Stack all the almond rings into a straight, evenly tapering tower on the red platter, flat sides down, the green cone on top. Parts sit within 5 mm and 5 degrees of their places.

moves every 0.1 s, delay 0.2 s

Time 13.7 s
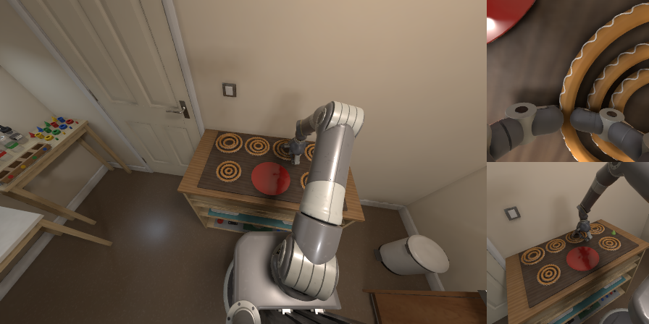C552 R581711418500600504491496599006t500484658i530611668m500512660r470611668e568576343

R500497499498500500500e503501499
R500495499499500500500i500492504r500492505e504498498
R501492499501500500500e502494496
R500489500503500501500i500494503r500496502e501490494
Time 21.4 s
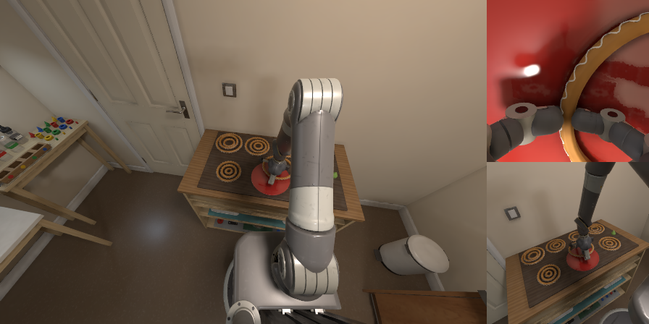C553 R546711381501600502542498591006t500484657i530609669m500513659r470608670e540554333

hold
R500501499
R500500499
hold
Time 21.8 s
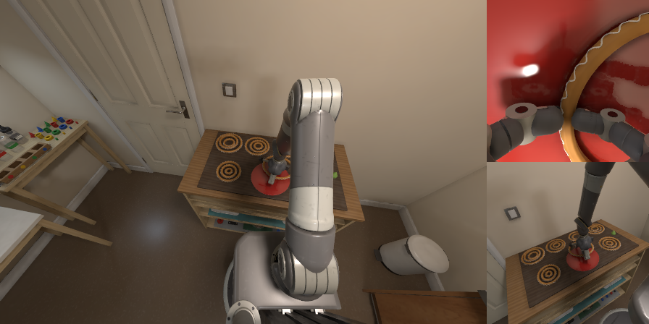C552 R546710381501600503542497591006t500484657i530607671m500513659r470605672e539554333

R500501500
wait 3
R500498500
R500496501
R501494501500500500500
R501492501501500499500
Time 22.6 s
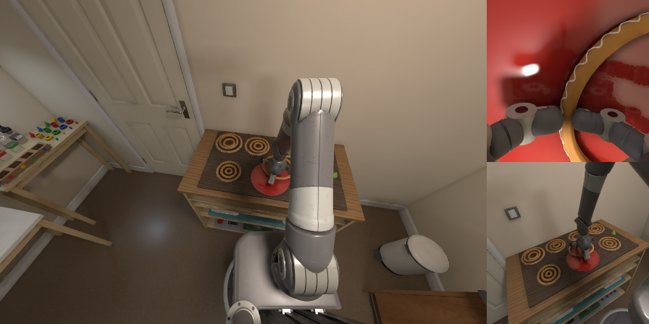C553 R546710381501600502542497591006t500484657i530607671m500513659r470604673e539554333

R500490501503500499500
R500489500504500498500
R501488500505500498500
R499487499506500498500
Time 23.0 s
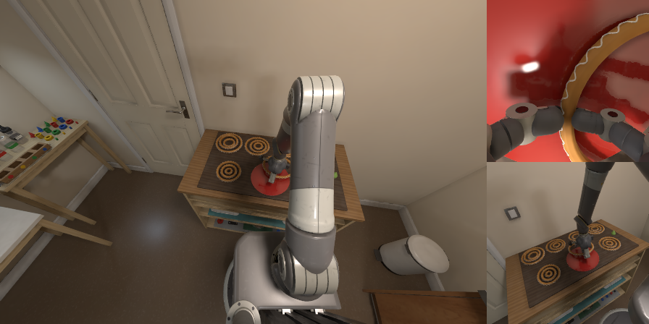C553 R546707381502600504542495591006t500484657i530607671m500513660r470601674e539551330

R499485499506500497500
R500485499505500497500t500508496m500483489
R497485496
R495487490501499499500
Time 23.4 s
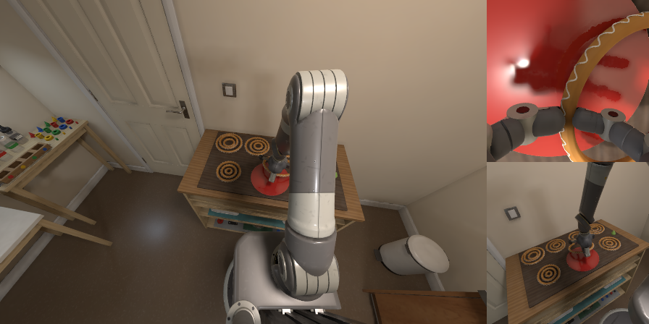C553 R546701381506599513542486590005t500485656i530607671m500514661r470601674e535546325

R490494481501497499500
R485501473502495499500
R483507470502494499500t500507498m500482488
R483510470502494499500
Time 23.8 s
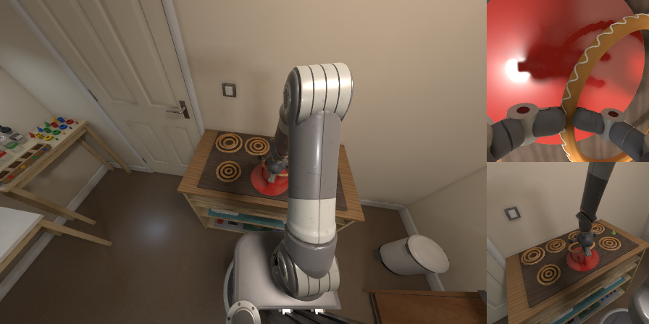C552 R543696377507598516539483590005t500485656i530607671m500514661r470601674e532541318

R486511474501495500500
R489511480500497500500
R493510488
R496509494499499500500
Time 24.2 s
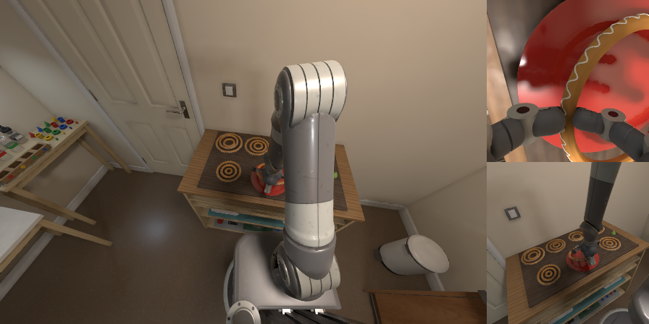C552 R537700364506598519531480593005t500485656i530607671m500514661r470601674e527540316

hold
R501501499
hold
hold
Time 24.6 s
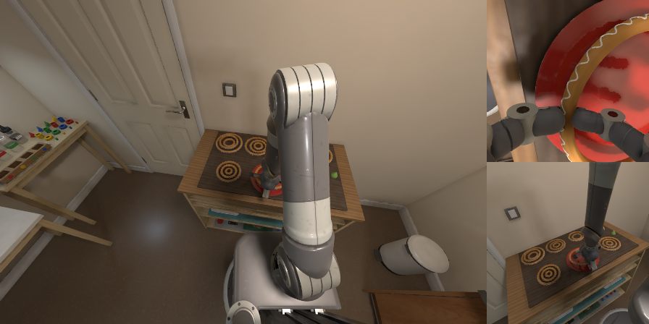C553 R534703361506598519529480594005t500485657i530607671m500513661r470600674e525542318

R498500499t500507497m500482487
R496500497
R497499497501500500500
R499499499
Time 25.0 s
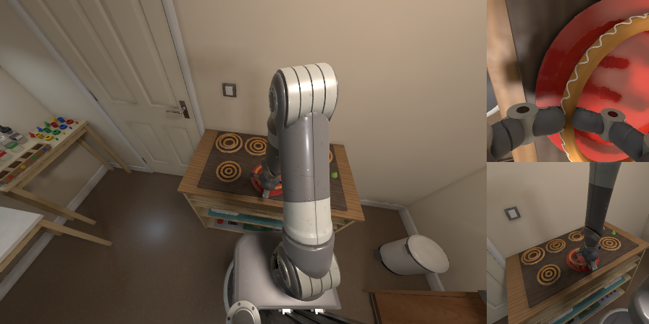C553 R534704360506598518529481594005t500485657i530607671m500513661r470600674e525542318

hold
hold
R498507500
R496513501
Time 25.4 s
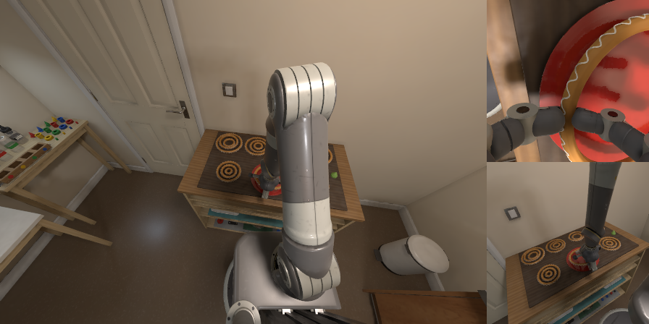C553 R533703360506598519529480593005t500485657i530607671m500513660r470600674e524541317

R496515501
R498513501
R499510499
R500506499t500505497m500486491
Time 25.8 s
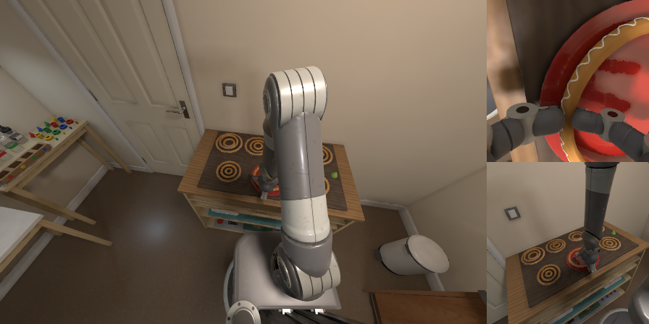C553 R532708360506598519530480593005t500485657i530607671m500513660r470600674e523545321

R500502500t500502499m500495497
Rt500499500m500501500
Rt500498500m500502500
Rt500497500m500503500
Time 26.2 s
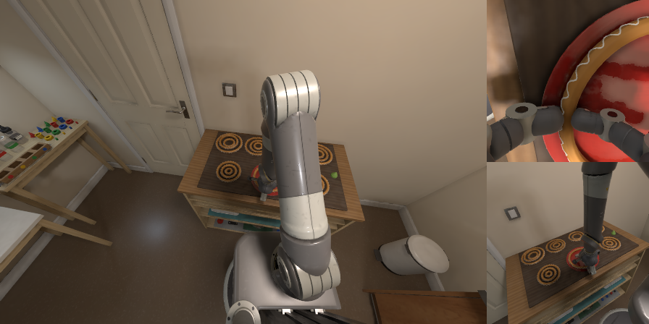C553 R532711360506598519529480593006t500484658i530607671m500513660r470600674e522547324

Rt500496500m500504500
Rt500497500i500507495m500504500r500509495
Ri500509493r500514491
R502500500i500513490r500516488
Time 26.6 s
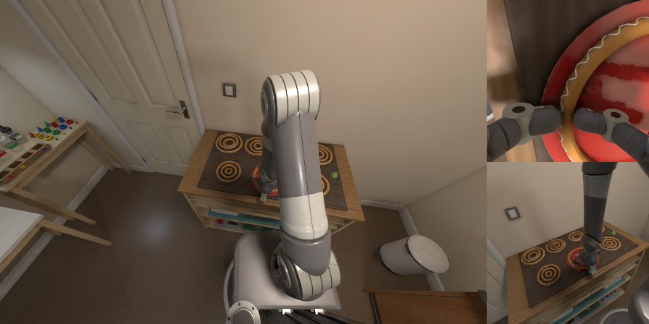C553 R532711360506598519529480593013t500481658i530607671m500516660r470600674e522547324

R505501499i500511491m500501500r500510492
R505501499i500508493
R502502500t500502500i500505495m500498500r500512490
Rt500505501m500495500
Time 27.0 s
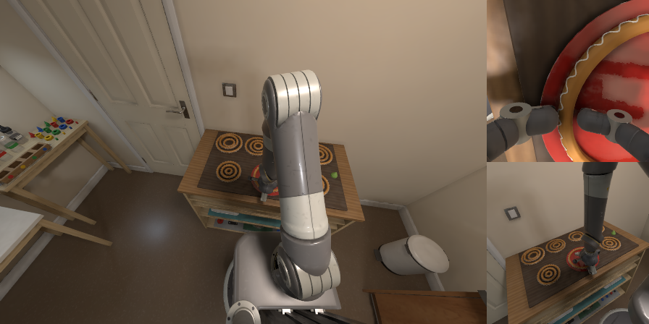C553 R533711360506598519529480593017t500479657i530619661m500519660r470613667e523547324

R500501501t500504501
Rt500503501m500495500
Rt500503501m500495500
Rt500499500m500499499
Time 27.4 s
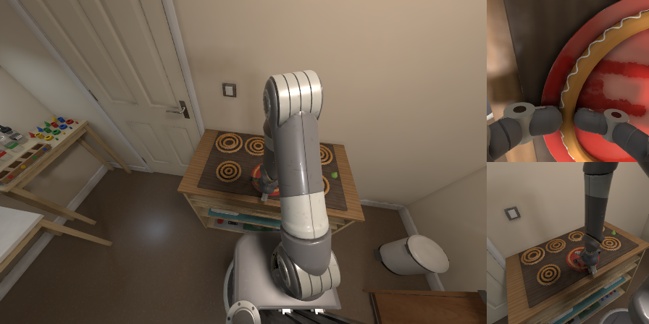C552 R533711360506598519529480593009t500483657i530624657m500515660r470621660e524547325

Rt500502498i500498502m500494496r500500499
Rt500505496i500496504m500489493r500497503
Rt500507496i500493506m500486492r500493505
Ri500492506m500487493r500493506
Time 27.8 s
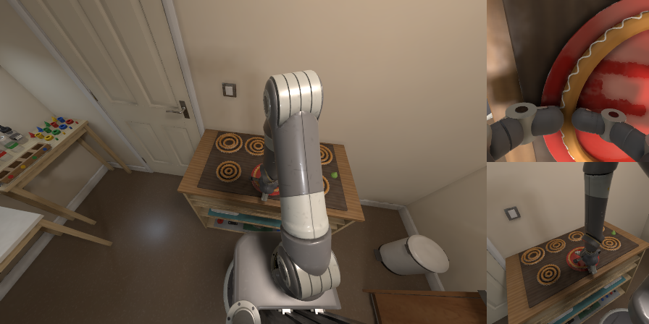C553 R533711360506598519529480593007t500484657i530624657m500514660r470620661e524547325

Rt500508496i500492506m500486492r500492506
Ri500492506r500492505
Ri500492505r500493505
Ri500492505r500495503
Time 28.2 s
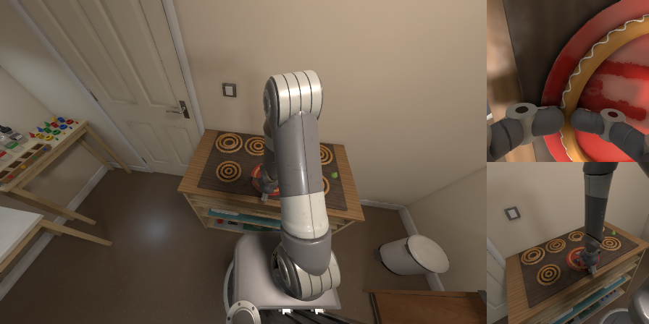C552 R533711360506598519529480593006t500484657i530614665m500513660r470612668e524548325

Ri500492505r500495503
Ri500492505r500498501
Ri500492504r500498501
Ri500492504r500498501
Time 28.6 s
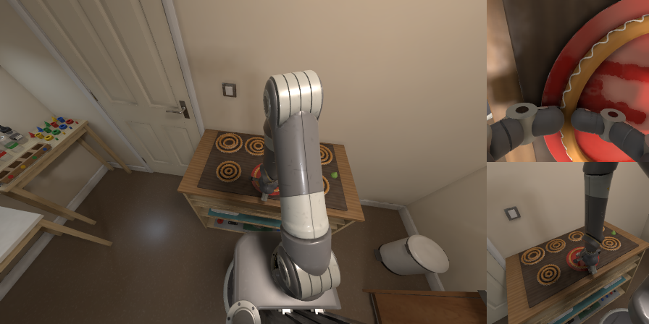C552 R533711360506598519529480593006t500484657i530605671m500513660r470604672e524547325

R500499499
R500497499i500496502r500497501
R500495500
R499494500m500486492r500497501
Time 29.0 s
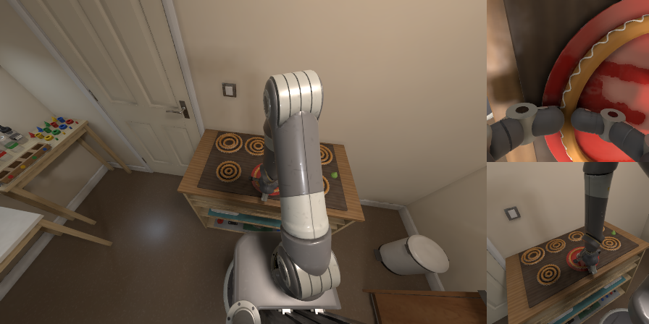C553 R533711360506598519529480593006t500484657i530596675m500513660r470602673e524547325

R499495500r500496502
R499498499
R499502499r500496502
R500505500
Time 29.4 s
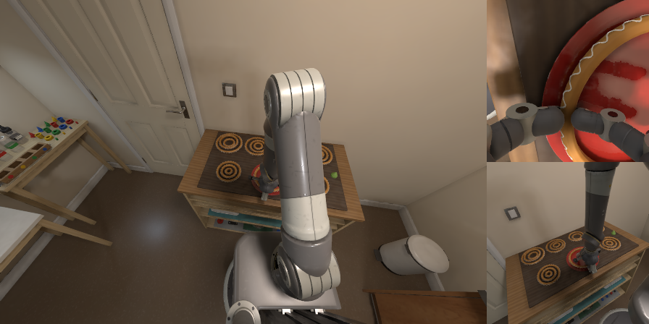C552 R533709360506598519529480593006t500484657i530595676m500513660r470598675e524546323

R500505500
R500504500t500507496m500487493r500499500
Rt500503498m500494497
R500499500t500499500m500501500r500501500
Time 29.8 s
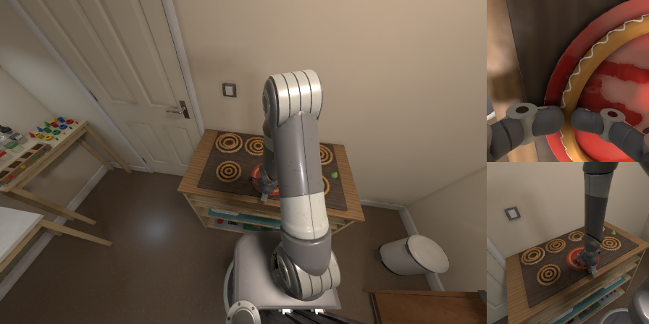C553 R533711360506598519529480593006t500484657i530595676m500513660r470595677e523547324

Rt500498500m500502500
Rt500497500m500504500
Rt500496500m500504500
Rt500496500i500511494m500505500r500511494
Ri500517491m500503500r500516491
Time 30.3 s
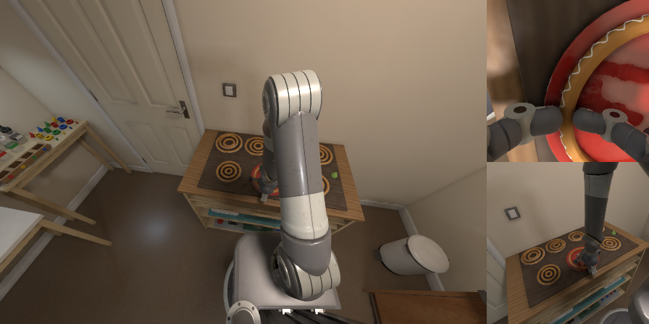C552 R533711360506598519529480593010t500482657i530595676m500516660r470596676e523547324

R500498500i500517490r500516490
R500496500i500516490r500514490
R500493500t500499501i500513490r500513490
R500490500i500509492r500511492
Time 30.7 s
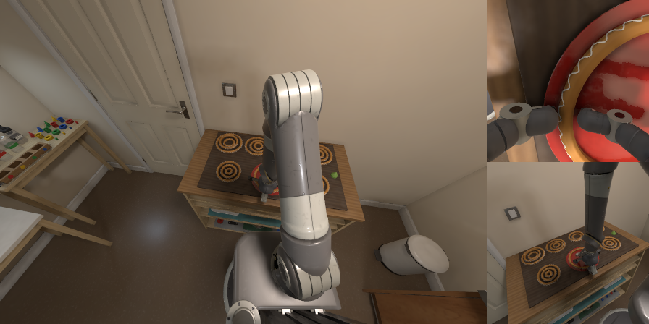C553 R533711360506598519529480593017t500479657i530612667m500519660r470611667e523547324

R499486501i500505496
R496483506i500505496
R490483513499499500500r500501499
R482486523i500504496
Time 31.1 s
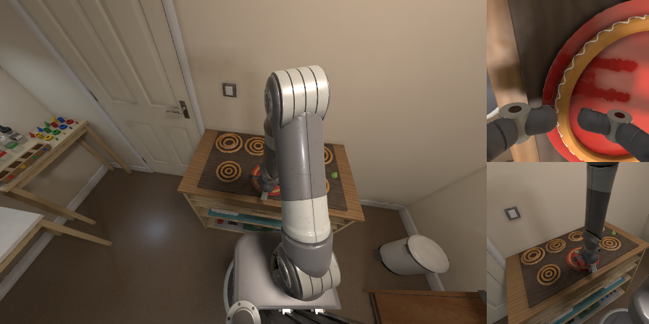C553 R532705360506598519530480593018t500478658i530620661m500519660r470624658e524544320

R475490531500499500500i500502498
R470493536500498500500
R469495539499498500500r500502498
R468497540499498500500
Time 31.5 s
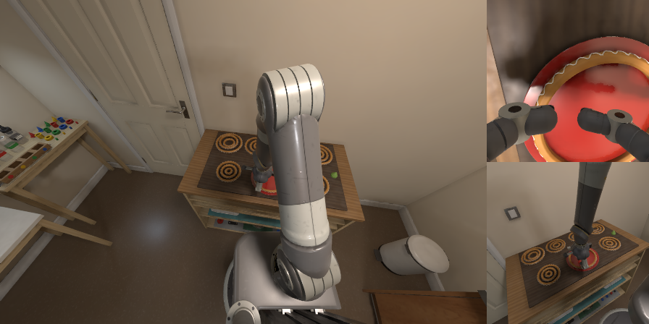C552 R523700371506598519528480594018t500478658i530624657m500519660r470623658e520542316

R467499540500497501500
R468500540500497501500
R469500540499498500500
R468500540499498500500
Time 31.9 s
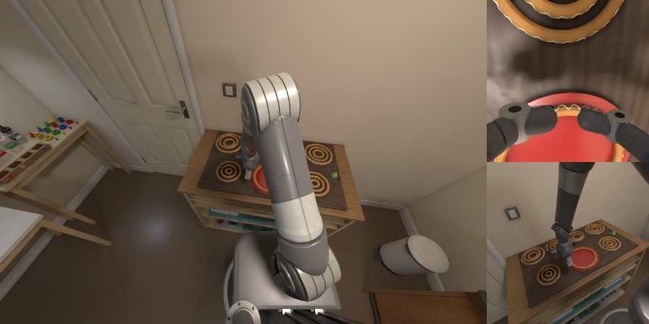C553 R509699389504598518524482595018t500478658i530625657m500519660r470623659e513548321

R468501540499498501500
R468502540500497501500
R468503540500497501500
R467503539
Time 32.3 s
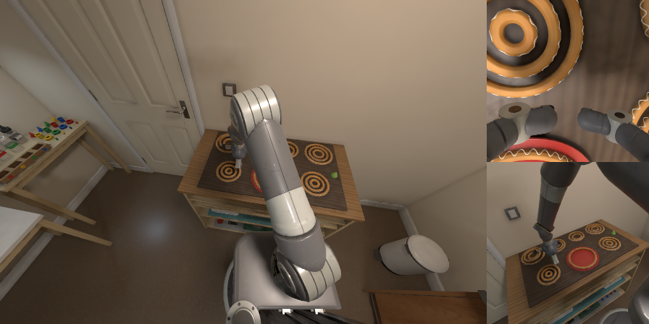C552 R495699407504599515521484596018t500478658i530625657m500519660r470623659e507558329

R469503539500498500500
R470503538
R474504534501499501500
R478504528501499501500
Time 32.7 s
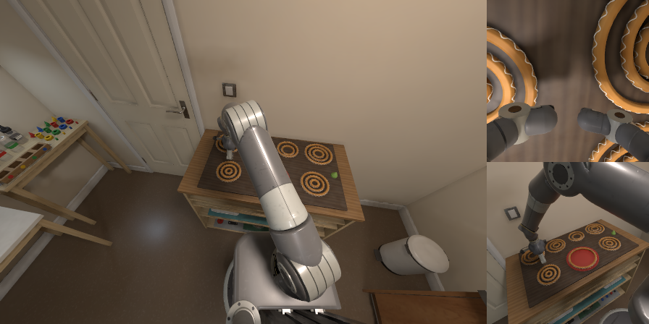C553 R481701425504599514518486597018t500478658i530625657m500519660r470623659e501572337

R484504521501499501500
R490505513
R495505507
R498502503
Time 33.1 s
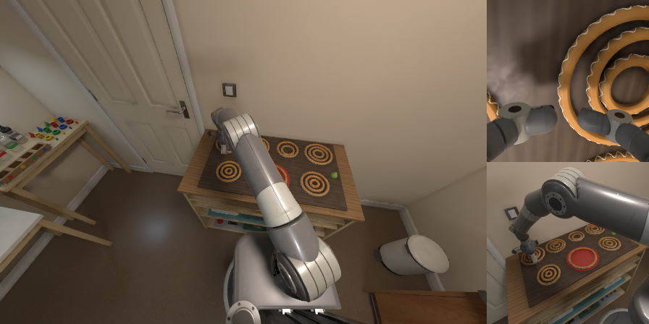C553 R472703436503599514517486598018t500478658i530625657m500519660r470623659e498587343

hold
hold
hold
R499509498
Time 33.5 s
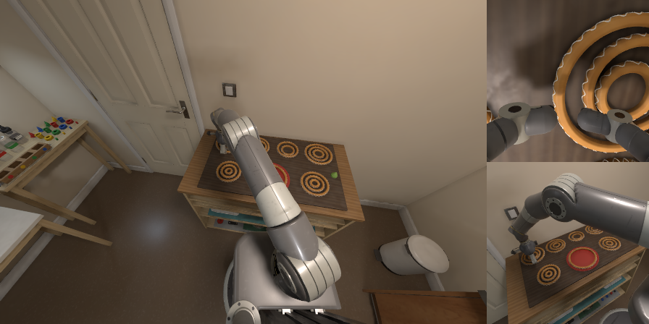C553 R471704437502599514517485597018t500478658i530625657m500519660r470623659e497589344

R498518497
R499520498
R500515500
R500511500
